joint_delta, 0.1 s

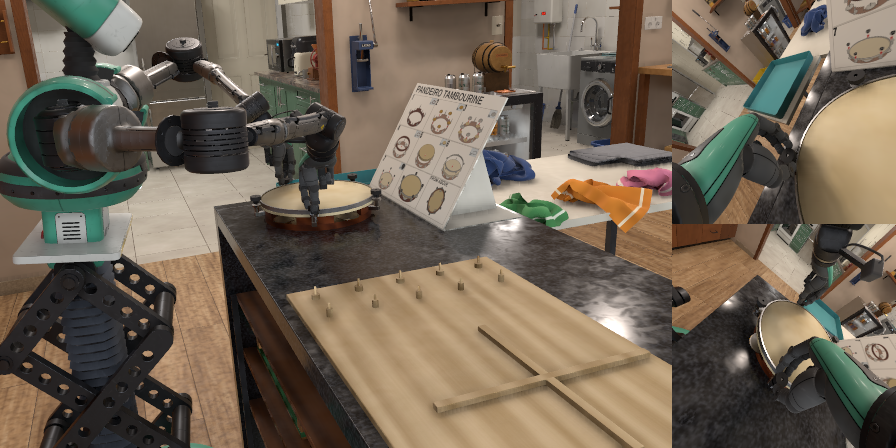R joints 97 43 -96 99 117 -56 -46, 460 -38 65, 1 3 -100, -4 100 3, 17, tips 15 32 123, 24 63 124, 6 65 124, -10 40 61, -21 40 56. L joints 122 50 -123 125 68 -97 132, 435 239 65, 2 3 -100, -51 -86 -4, 18, tips 15 -30 124, 24 -63 126, 6 -63 125, -10 -40 66, -22 -39 59. Torso joints 280. Base. Camera 258 -1365 444, 18 94 -30, 98 -20 -6

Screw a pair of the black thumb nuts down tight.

R591541396610348644834486t501509497i500496499m500493497r500500498l500500498 L516606486572386606291484t501487496i498507498m500504498r500500497l501500498 B500500500
